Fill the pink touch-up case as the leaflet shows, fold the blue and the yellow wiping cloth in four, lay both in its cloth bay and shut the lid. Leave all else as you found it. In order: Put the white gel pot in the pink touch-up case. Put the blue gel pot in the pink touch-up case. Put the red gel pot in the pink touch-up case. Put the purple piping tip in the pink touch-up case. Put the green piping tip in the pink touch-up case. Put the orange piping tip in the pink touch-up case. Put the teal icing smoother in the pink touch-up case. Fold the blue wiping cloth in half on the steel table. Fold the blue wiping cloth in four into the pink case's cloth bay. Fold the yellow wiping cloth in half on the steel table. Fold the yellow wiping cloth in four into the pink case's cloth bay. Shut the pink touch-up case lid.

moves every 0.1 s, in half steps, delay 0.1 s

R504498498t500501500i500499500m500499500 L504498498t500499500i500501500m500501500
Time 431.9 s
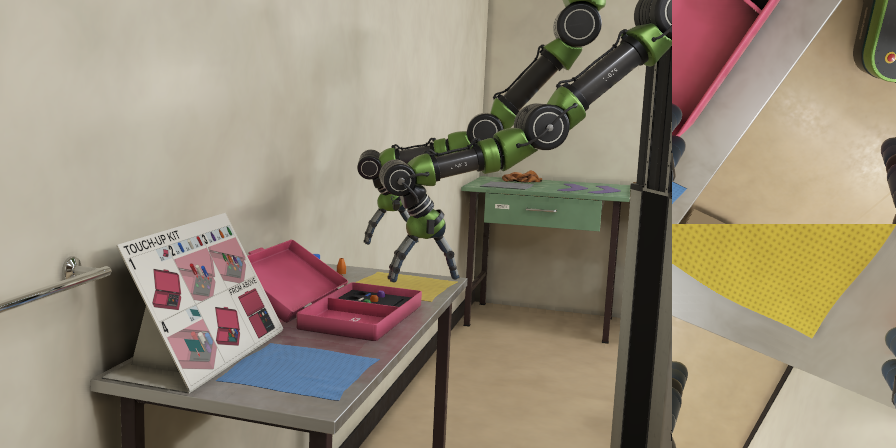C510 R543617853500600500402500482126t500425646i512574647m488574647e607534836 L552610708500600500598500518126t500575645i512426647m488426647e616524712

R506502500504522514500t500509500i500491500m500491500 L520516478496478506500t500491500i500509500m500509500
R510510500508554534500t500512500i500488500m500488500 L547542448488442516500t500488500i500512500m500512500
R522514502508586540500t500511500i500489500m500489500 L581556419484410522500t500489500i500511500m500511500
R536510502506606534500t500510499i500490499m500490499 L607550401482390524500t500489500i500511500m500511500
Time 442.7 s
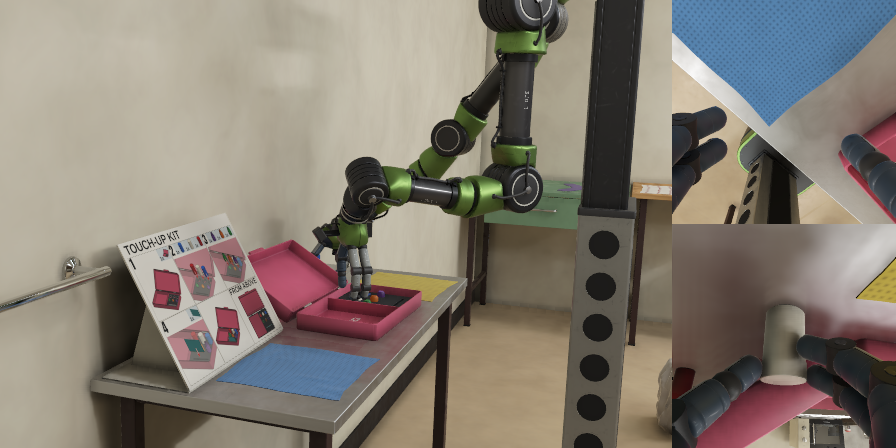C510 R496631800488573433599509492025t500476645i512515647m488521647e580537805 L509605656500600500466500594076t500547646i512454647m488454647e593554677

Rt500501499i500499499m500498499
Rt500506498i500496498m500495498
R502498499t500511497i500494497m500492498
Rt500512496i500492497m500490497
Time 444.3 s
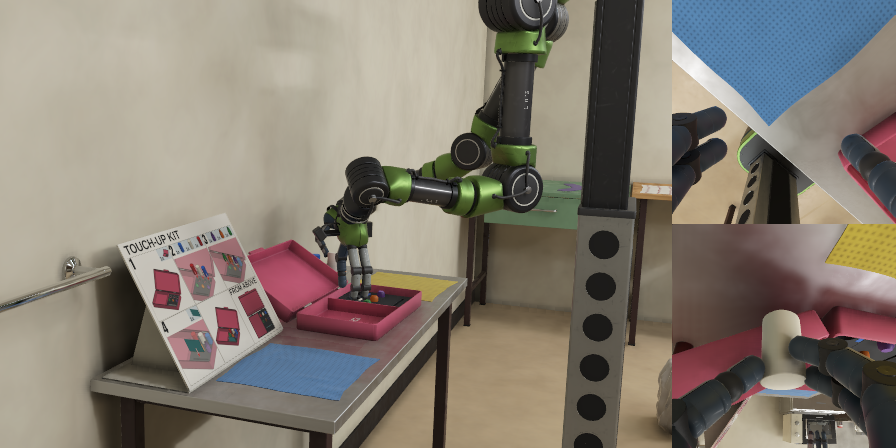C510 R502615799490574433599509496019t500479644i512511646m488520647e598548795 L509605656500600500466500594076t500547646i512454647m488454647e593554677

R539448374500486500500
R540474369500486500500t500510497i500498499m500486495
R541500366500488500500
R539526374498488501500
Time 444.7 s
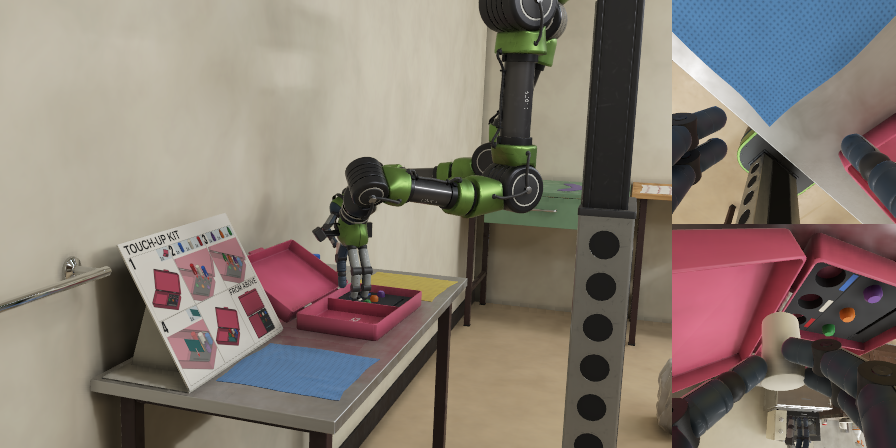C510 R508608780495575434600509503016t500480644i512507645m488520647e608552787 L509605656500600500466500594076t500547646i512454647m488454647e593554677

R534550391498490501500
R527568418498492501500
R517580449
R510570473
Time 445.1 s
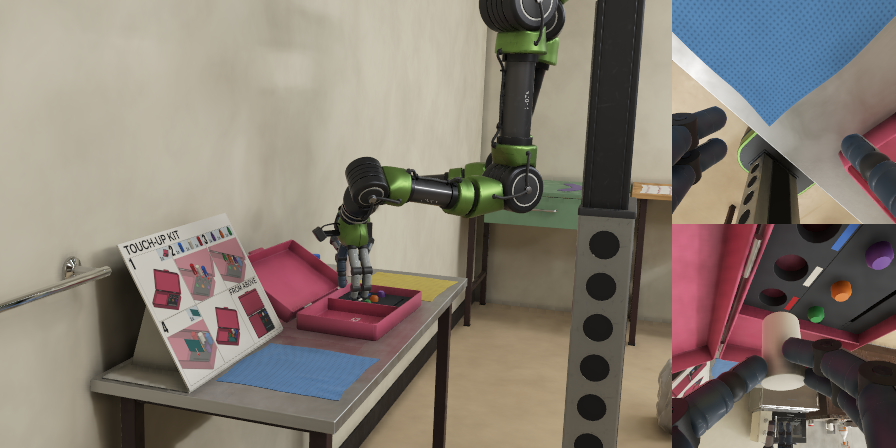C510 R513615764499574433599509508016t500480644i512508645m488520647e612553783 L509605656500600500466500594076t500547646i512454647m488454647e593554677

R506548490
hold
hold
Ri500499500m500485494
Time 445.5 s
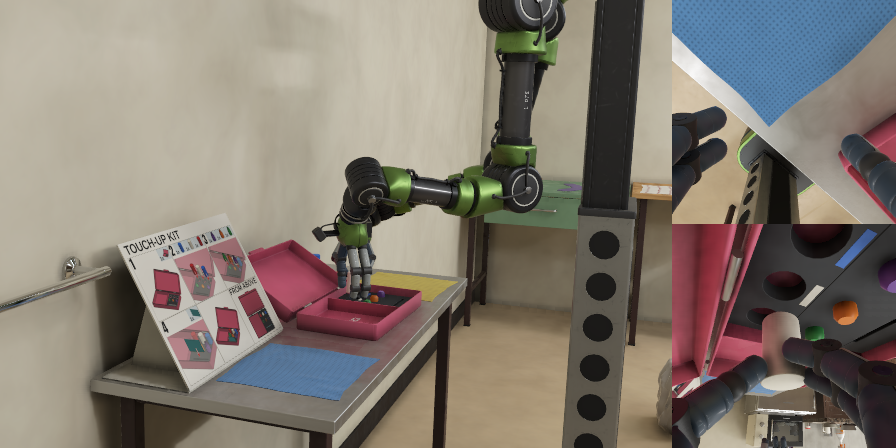C510 R513623762499574433599509509016t500480644i512508645m488520647e610552783 L509605656500600500466500594076t500547646i512454647m488454647e593554677

hold
R503498501
hold
R501498502
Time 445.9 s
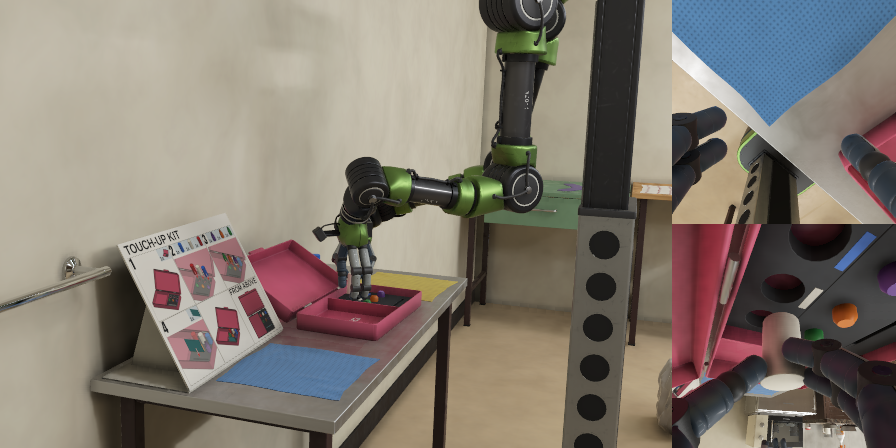C510 R513623762499574433599510509016t500480644i512507645m488519647e610552783 L509605656500600500466500594076t500547646i512454647m488454647e593554677

R499498503
hold
hold
R503500501i500500501
hold
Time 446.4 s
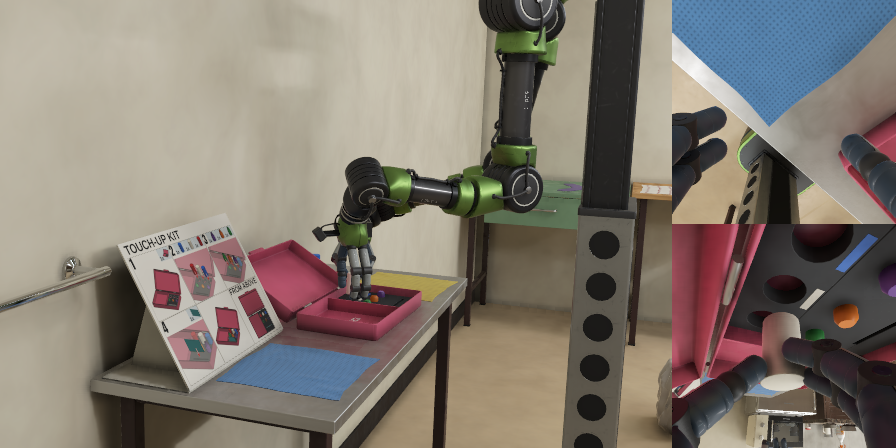C510 R513623762499574433599510509016t500480644i512507645m488519647e610552784 L509605656500600500466500594076t500547646i512454647m488454647e593554677

hold
hold
R501500506510500497500
R501500513518500492500
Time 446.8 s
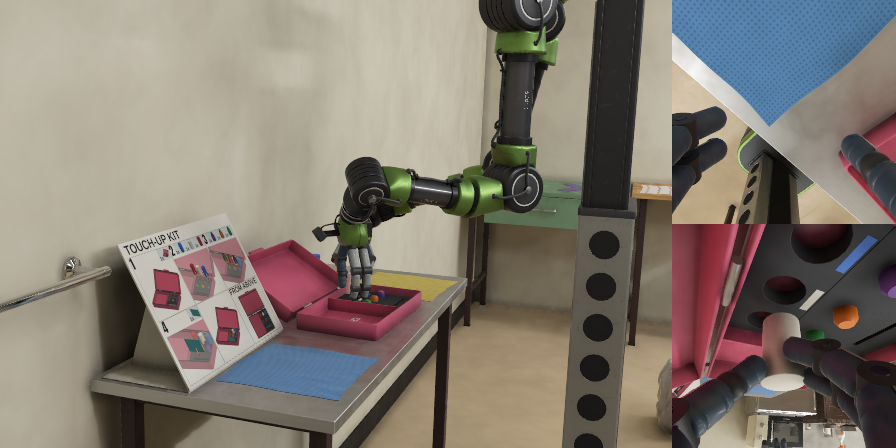C510 R513623762499575433599509509016t500480644i512508646m488519647e610552784 L509605656500600500466500594076t500547646i512454647m488454647e593554677

R499500519526500490500
R498500520528500489500
R498500517523500492500
R499500510
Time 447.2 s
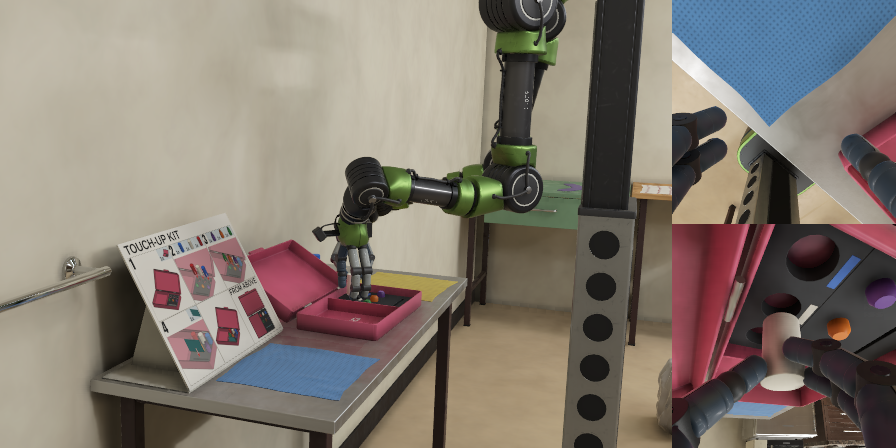C510 R513624765503583444599503510016t500480644i512508646m488519647e610552783 L509605656500600500466500594076t500547646i512454647m488454647e593554677

hold
hold
R503498501
hold
hold
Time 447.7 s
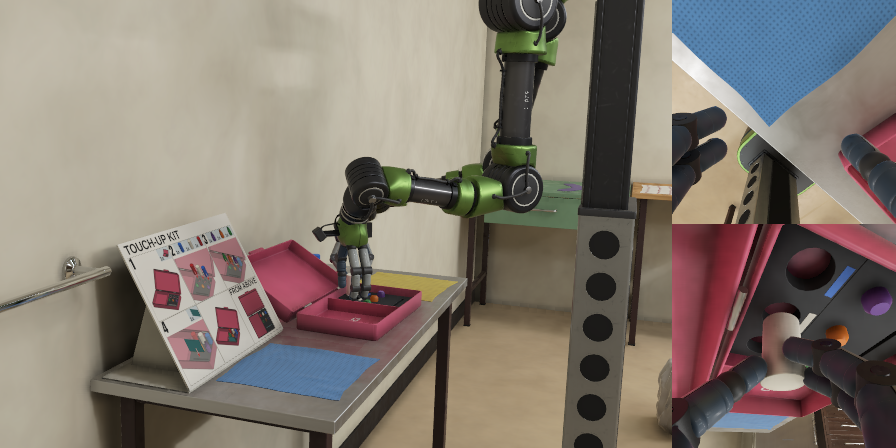C510 R513624766504584446600501510016t500480644i512508646m488519647e609552783 L509605656500600500466500594076t500547646i512454647m488454647e593554677

R503502501499500498500
R503506498501500497500
R502510499
R502512499
R503514501
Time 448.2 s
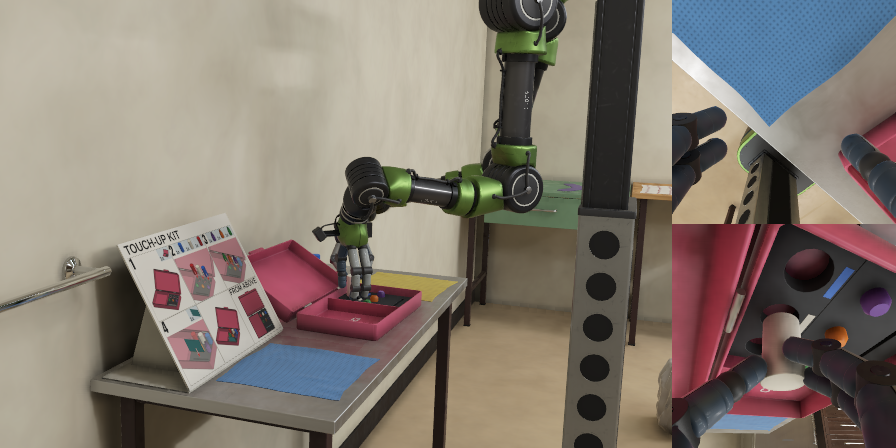C510 R513625766505584447600500510016t500480644i512508646m488519647e609552783 L509605656500600500466500594076t500547646i512454647m488454647e593554677

R503514501
R503514501500500500500
R503514501
R503514501
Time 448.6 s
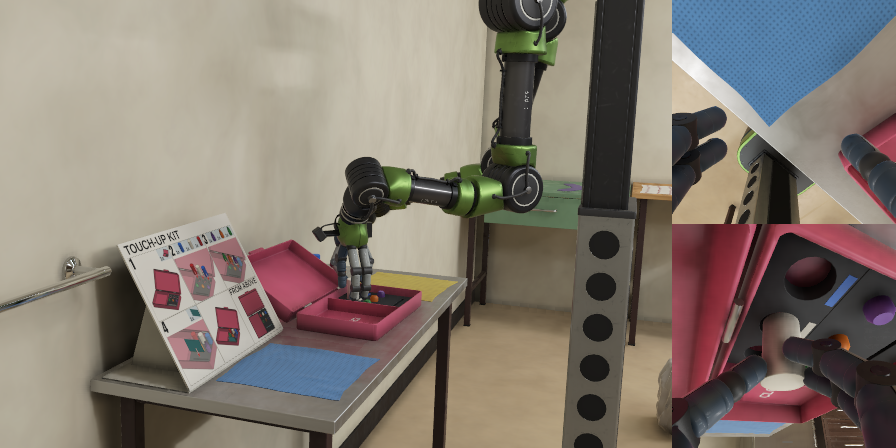C510 R513627766505584447600500510016t500480644i512508646m488519647e608552783 L509605656500600500466500594076t500547646i512454647m488454647e593554677

R503514501
R503516501
R503514501
Ri500501500m500484494
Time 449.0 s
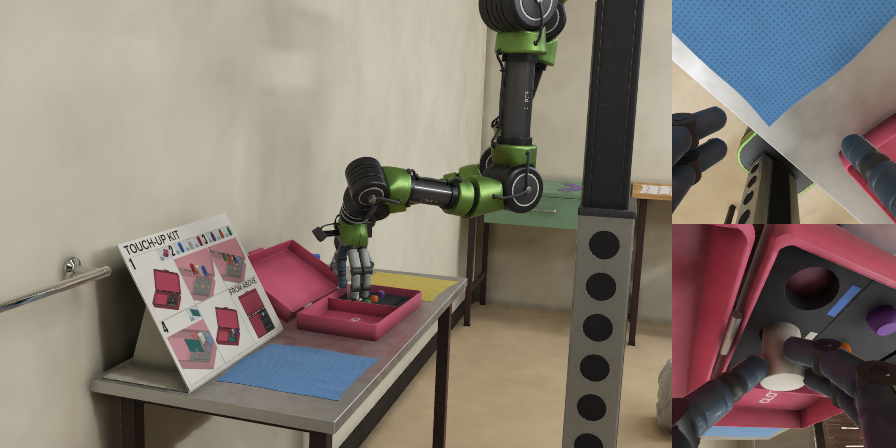C510 R513630766506584447600500510016t500480644i512508646m488519646e607552783 L509605656500600500466500594076t500547646i512454647m488454647e593554677

R503498501
hold
Rt500509497i500494497m500485494
R502498499
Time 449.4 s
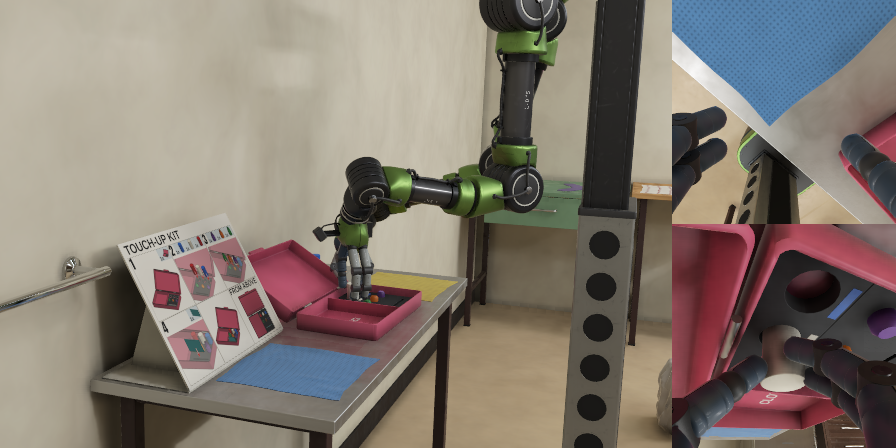C510 R513630766505584447600500510016t500480644i512508646m488519646e607552783 L509605656500600500466500594076t500547646i512454647m488454647e593554677

hold
hold
Rt500507498i500498499m500489496
Rt500502499i500499500m500497499
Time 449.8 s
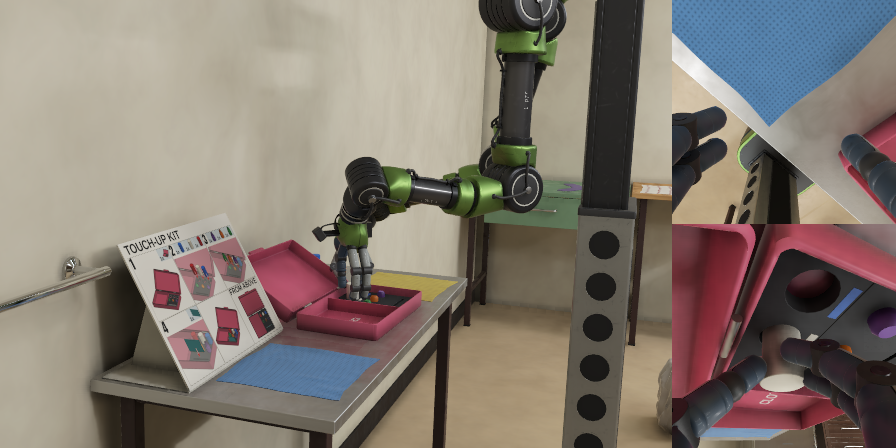C510 R513630766505584447600500510015t500480645i512506644m488519646e607552783 L509605656500600500466500594076t500547646i512454647m488454647e593554677

Rt500499500i500501500m500501500
Rt500498500i500503500m500502500
Rt500497500i500505500m500503500
Rt500496500i500507501m500504500
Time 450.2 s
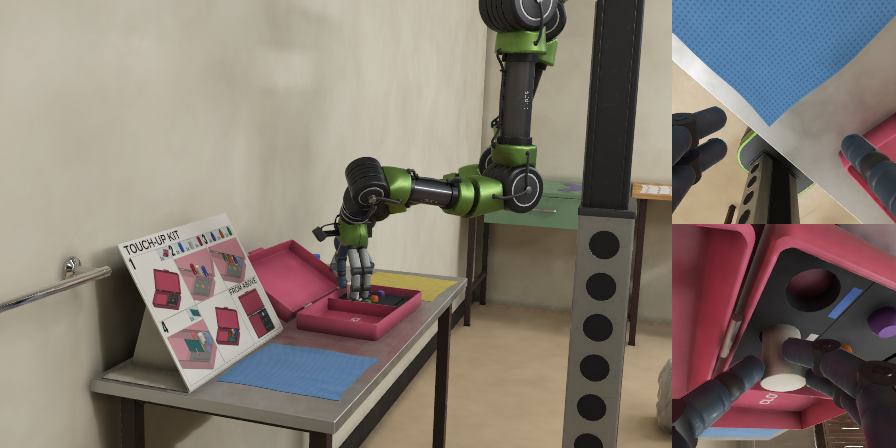C510 R513630766505584447600500510022t500477645i512510644m488522646e607552783 L509605656500600500466500594076t500547646i512454647m488454647e593554677

Rt500487501i500522502m500513500
Ri500522502
Rt500492500i500518501m500508500
hold
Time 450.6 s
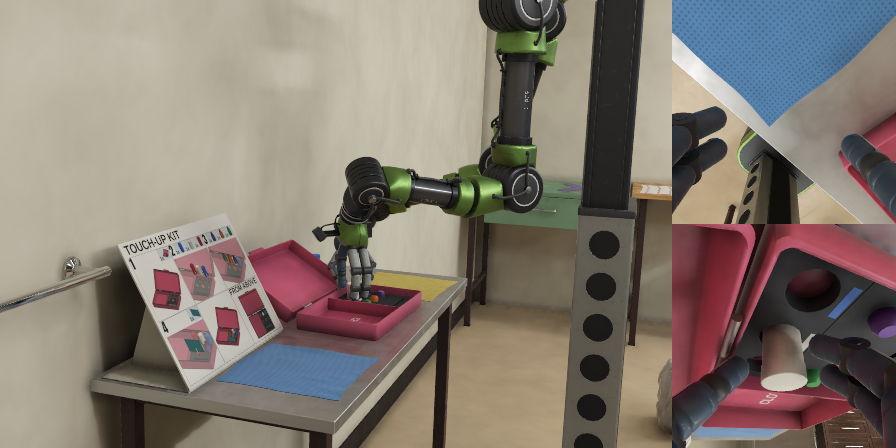C510 R513630766505584447600500510048t500466646i512530647m488533647e607552783 L509605656500600500466500594076t500547646i512454647m488454647e593554677

Rt500499500
Ri500502500
R503492501
R501466502
R500438509503498501500
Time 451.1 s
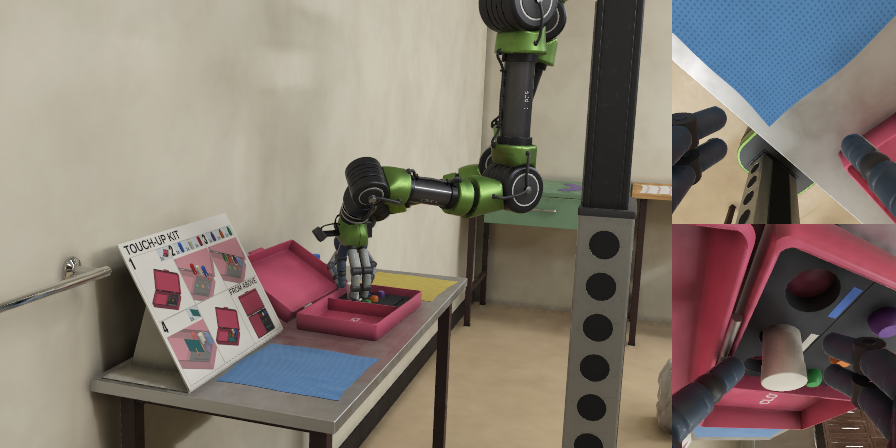C510 R513629766505584447600500510052t500465645i512534647m488534646e607552783 L509605656500600500466500594076t500547646i512454647m488454647e593554677

R493420532510490506500
R484420560522480510500
R473434594536468519500
R466450618545460523500
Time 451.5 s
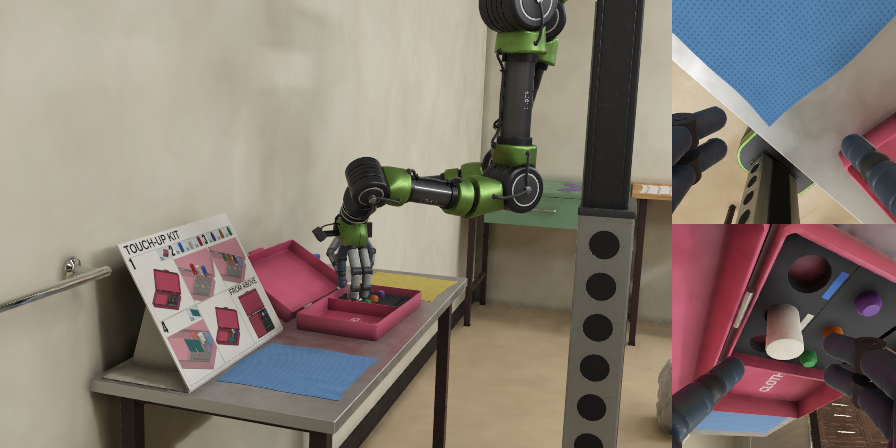C510 R511618771505588453599502516052t500465645i512534647m488534646e608552784 L509605656500600500466500594076t500547646i512454647m488454647e593554677

R462464635552456526500
R460470640553454528500
R458474644555452528500
R460480645555452528500
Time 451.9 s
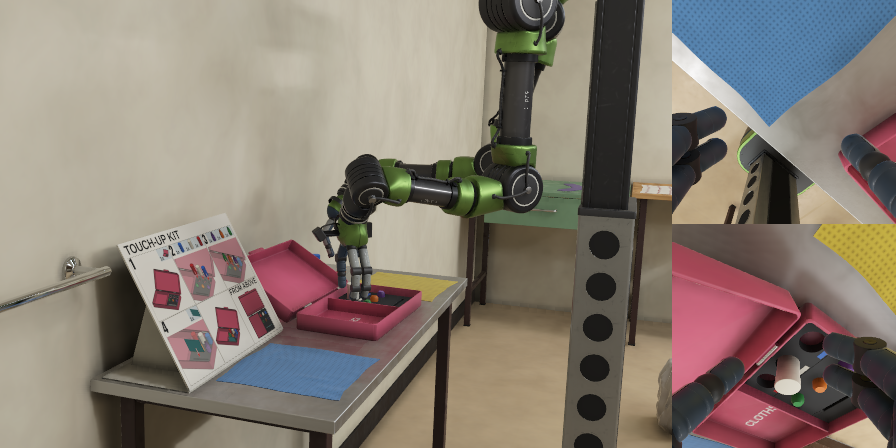C510 R505613792500598478592509539052t500465645i512534647m488534646e603550787 L509605656500600500466500594076t500547646i512454647m488454647e593554677

R460490645555450528500
R461502646555452528500
R461514646555452528500
R460524645556452530500
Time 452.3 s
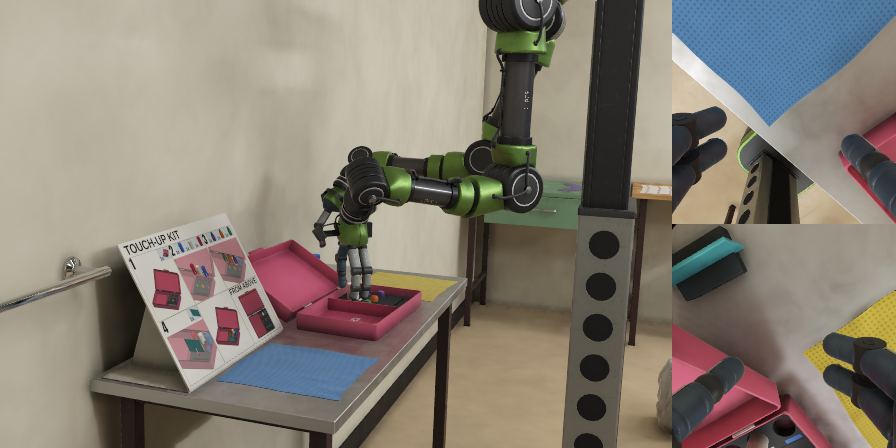C510 R498612815487599505577507564052t500465645i512534647m488534646e598548792 L509605656500600500466500594076t500547646i512454647m488454647e593554677

R462530644556452530500
R462532644558452529500
R462534644557452527500
R466530634553456528500
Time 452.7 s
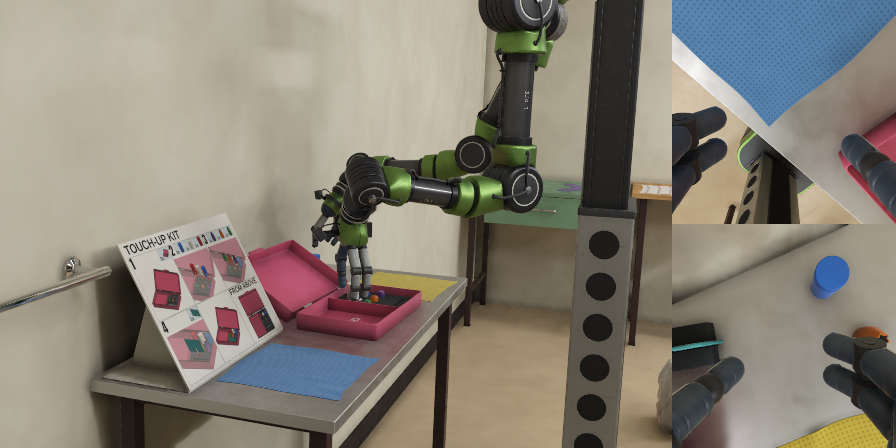C510 R491617837468591527558496582052t500465645i512534647m488534646e593545798 L509605656500600500466500594076t500547646i512454647m488454647e593554677

R477522596539468519500
R490510554
hold
R501498506
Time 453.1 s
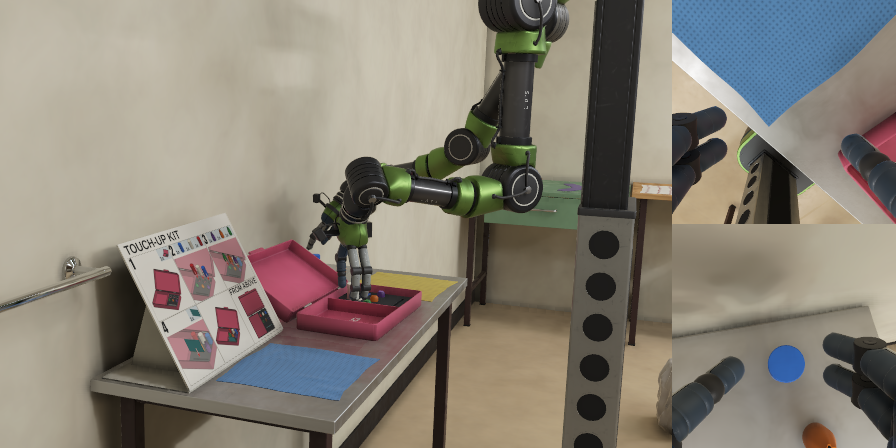C510 R486620852454580538545484588052t500465645i512534647m488534646e589542804 L509605656500600500466500594076t500547646i512454647m488454647e593554677

hold
hold
R502520499500498500500
R502540499
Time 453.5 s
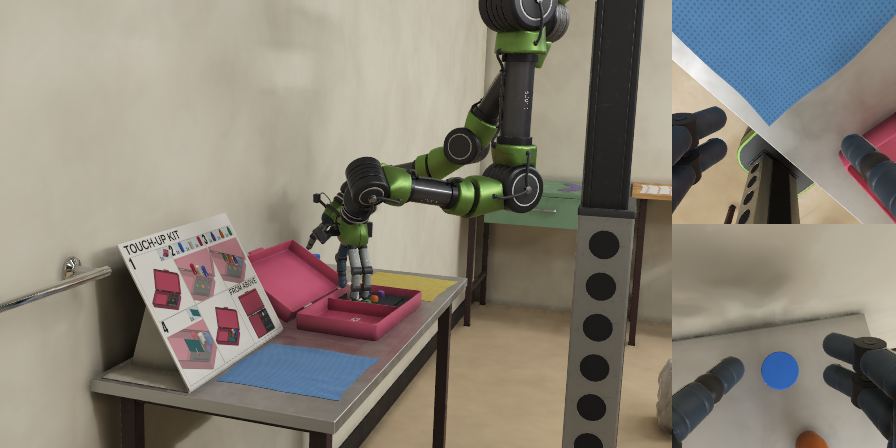C510 R486620853453580538544484588052t500465645i512534647m488534646e589542804 L509605656500600500466500594076t500547646i512454647m488454647e593554677

R501556497
R501558497
R502550496501500502500
R503540498
